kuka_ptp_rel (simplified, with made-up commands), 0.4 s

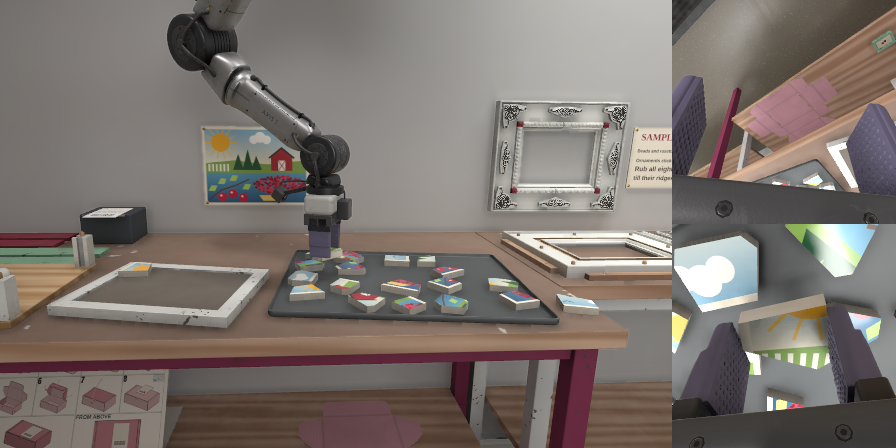R joints 11 56 -117 111 -14 -56 -7, -38 -298 65, 0 0 -100, -86 -50 0, 53. L joints 48 -2 -61 69 40 -96 56, 525 -64 276, 0 0 -100, 0 -100 0, 94. Torso joints 677. Base. Camera 530 309 292, -68 -70 -21, -71 70 1

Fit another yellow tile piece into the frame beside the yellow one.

R: PTP_REL {A1 6.29, A2 8.44, A3 7.44, A4 -1.65, A5 12.99, A6 11.95, A7 6.72}
R: GRIP(50.0)
